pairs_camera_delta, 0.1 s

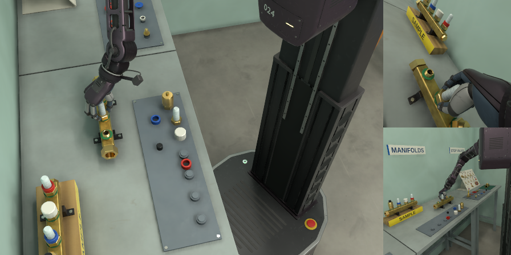R -250 -41 1326, 0 59 80, -78 50 -37, 23, tips 11 21 104, 20 56 105, 4 57 105, -8 33 49, -17 34 44. Base. Camera 1123, 0 -60 -80

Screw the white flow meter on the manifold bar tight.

position x=+0 y=+1 z=-1 rotation rx=+0.1 ry=+15.7 rz=+21.1 grip=-15 thumb thumb_x=+4 thumb_y=+26 thumb_z=-9 index index_x=-2 index_y=-12 index_z=-4 middle middle_x=+0 middle_y=-12 middle_z=-4 ring ring_x=+0 ring_y=+1 ring_z=-1 little little_x=+0 little_y=+0 little_z=-2 | base forward=+0 left=+0 turn_left=+0.0
